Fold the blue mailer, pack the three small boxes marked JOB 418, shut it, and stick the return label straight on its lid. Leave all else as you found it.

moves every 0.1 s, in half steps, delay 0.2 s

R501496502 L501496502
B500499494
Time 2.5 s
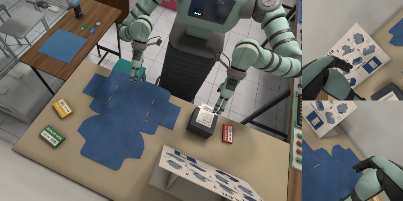C562 R499675375500600500472500404081t513490603i518589604m503590605e481681446 L578655332500600500528500596081t513510603i518411604m503410605e655636364

B499496479
B499492462
B499490450
B498490446
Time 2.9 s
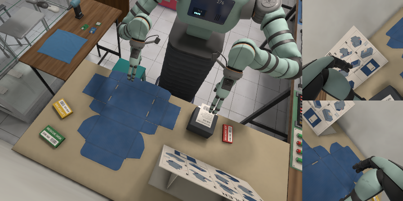C562 R495675379500600500468500405081t513490603i518589604m503590605e480681449 L572655333500600500532500595081t513510603i518411604m503410605e651636363

B498490451
B499492463
B500497482
hold
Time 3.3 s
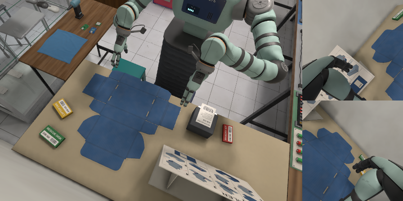C562 R477675397501600500454500411081t513490603i518589604m503590605e475681468 L547655339500600500546500589081t513510603i518411604m503410605e631636356

hold
hold
hold
L497496507
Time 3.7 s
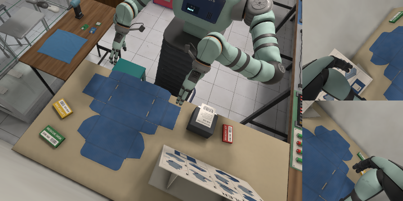C562 R477675398500600500453500412081t513490603i518589604m503590605e474681472 L545655339500600500547500588081t513510603i518411604m503410605e627636355

hold
hold
hold
hold
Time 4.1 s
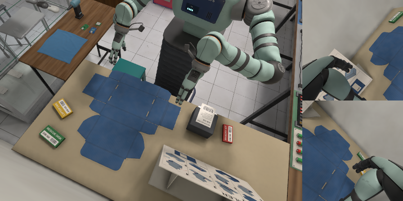C562 R476675399500600500453500412081t513490603i518589604m503590605e474681472 L545655340500600500547500588081t513510603i518411604m503410605e627636355

R503504500e475488510 L503504500e503496498
R501518502e446474524 L501520502e507492493
R500534503e434474528 L500534503e507502490
R498546501e439480524 L498544501e506512488
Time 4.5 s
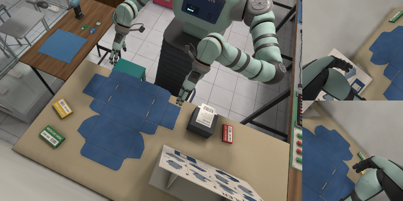C562 R477676398500600500453500412081t513490603i518589604m503590605e472680473 L545657340500600500547500588081t513510603i518411604m503410605e627635355

R500554500e446484521 L500554500502500499500e506520488
R503548500e458490513 L503548500e505524489
R503538500e466494507 L503538500e502524489
R502534503e471494504 L504534502e502522489
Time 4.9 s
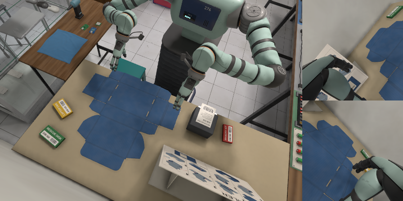C562 R476688398500600500452500412081t513490603i518589604m503590605e459675479 L545669340501600501547499588081t513510603i518411604m503410605e629638352

R502534503502500499500e472494503 L504534502e502522489
R501530502e474492499 L502532503e502520489
R501524502e474486499 L502526503e500514490
R502514503497500500500e474478499 L502514503498500501500e500506490
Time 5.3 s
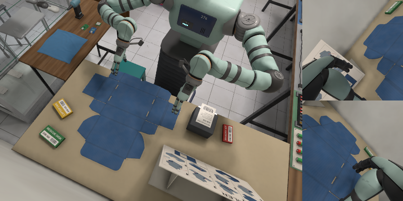C562 R476697398500600501452501412081t513490603i518589604m503590605e452674481 L545677339501600501547499588081t513510603i518411604m503410605e630643350

Re483474500 L502500503e502494499
hold
L502492503
hold
